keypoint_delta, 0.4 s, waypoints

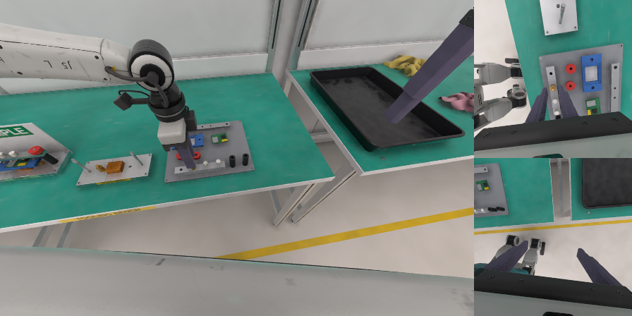R 317 158 198, 0 100 0, 100 0 -6, 128. L -138 379 273, 0 100 0, -16 0 99, 28. Base. Camera 443, 0 81 59, 100 0 0

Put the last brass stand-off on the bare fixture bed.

R500500500 L499529500502500501502500501 B500500500
